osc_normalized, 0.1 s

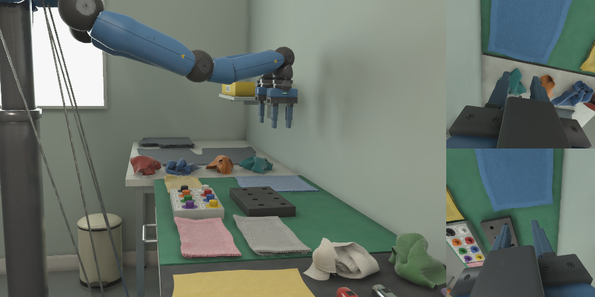R 716 -61 1031, 0 0 -100, 100 -8 0, 40. L 738 121 1032, 0 0 -100, -100 8 0, 40. Base. Camera 116 -1472 1181, 27 95 -15, 96 -27 1

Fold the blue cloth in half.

[0.001, -0.001, -0.051, 0.000, 0.000, 0.000, 0.16, 0.001, 0.000, -0.050, 0.000, 0.000, 0.000, 0.14, 0.000, 0.000, 0.000]
